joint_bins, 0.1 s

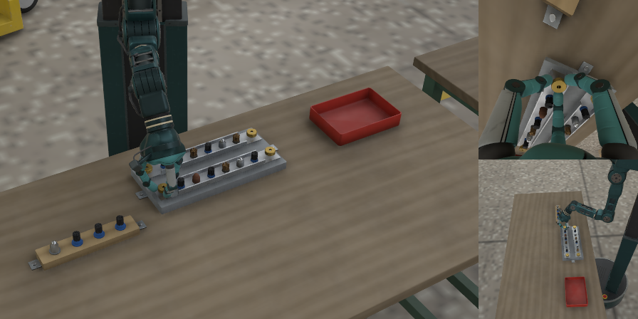R joints -5 -5 108 12 -65 162, 410 47 46, 0 0 -100, -93 -36 0, 25, tips 0 -20 152, 18 10 153, -19 11 153. Torso joints 813. Base. Camera 1784 60 1229, -77 9 -63, 8 100 4

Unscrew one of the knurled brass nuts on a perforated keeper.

135 130 126 150 118 91 28 128 129 127 124 126 126 132 125 126 128 128 128 128
